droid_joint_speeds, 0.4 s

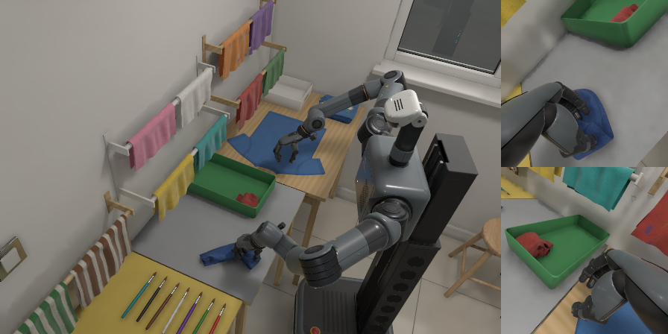R joints 98 131 -133 126 -85 21 -171, 389 -343 121, 0 26 -97, 100 -4 -1, 35, tips 17 21 123, 26 73 125, 6 73 125, -15 73 121. L joints 86 66 -121 122 33 -34 79, 487 122 29, -14 8 -99, -86 48 16, 35, tips 17 -22 123, 26 -74 125, 6 -72 125, -15 -72 121. Torso joints 618. Base. Camera 465 1039 1346, 4 -73 -68, -99 -12 7

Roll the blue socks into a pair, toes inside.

[0.00, 0.00, 0.00, 0.00, 0.00, 0.00, -0.01, 0.63, 0.000, 0.000, 0.000, 0.000, 0.000, 0.000, 0.000, 0.000, 0.000, 0.000, 0.000, 0.000, -0.21, 0.26, 0.16, 0.17, -0.53, -0.02, 0.21, 0.55, 0.000, 0.006, 0.000, 0.000, 0.000, 0.000, 0.000, -0.004, 0.000, -0.001, -0.006, 0.000, 0.000, 0.000, 0.000, 0.000]
